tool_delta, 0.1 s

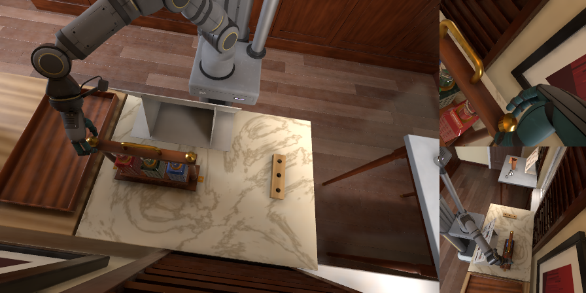R -309 548 233, -1 100 2, 4 2 -100, 36, tips 13 15 104, 20 64 106, 5 63 105. Base. Camera 802, 7 92 39, 100 -8 0

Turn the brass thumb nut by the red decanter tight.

R499499498497500441501t500500500i500500500m500500500 B500500500
